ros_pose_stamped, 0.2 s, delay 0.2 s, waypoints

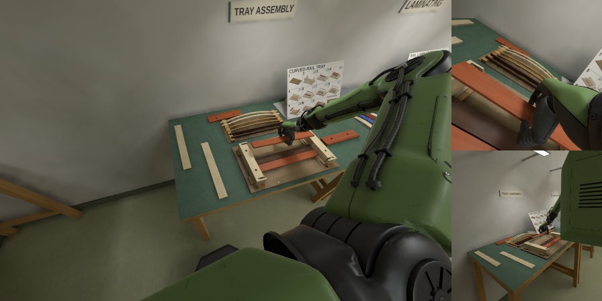R 484 -501 92, -9 9 -99, 99 -10 -10, 21, tips 16 21 106, 17 72 107, 6 44 65, -10 38 58. Base. Head -23 52. Camera 120 -30 661, 57 -24 -78, -39 -92 0
pose: {position: {x: 0.4838, y: -0.5012, z: 0.0918}, orientation: {x: -0.743, y: -0.666, z: 0.006, w: 0.064}}
gripper: {position: 0.0214}
thumb: {thumb_x: 0.0164, thumb_y: 0.0214, thumb_z: 0.1063}
index: {index_x: 0.0167, index_y: 0.0717, index_z: 0.1072}
middle: {middle_x: 0.0064, middle_y: 0.0438, middle_z: 0.0652}
ring: {ring_x: -0.0098, ring_y: 0.0383, ring_z: 0.0581}
base: {forward: 0.0000, left: 0.0000, turn_left: 0.000}
head: {pan: -0.399, tilt: 0.899}

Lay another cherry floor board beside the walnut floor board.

pose: {position: {x: 0.4844, y: -0.5012, z: 0.0517}, orientation: {x: -0.739, y: -0.670, z: 0.004, w: 0.069}}
gripper: {position: 0.0070}
thumb: {thumb_x: 0.0173, thumb_y: 0.0290, thumb_z: 0.1039}
index: {index_x: 0.0178, index_y: 0.0639, index_z: 0.1047}
middle: {middle_x: 0.0064, middle_y: 0.0438, middle_z: 0.0651}
ring: {ring_x: -0.0099, ring_y: 0.0384, ring_z: 0.0587}
head: {pan: -0.395, tilt: 0.902}
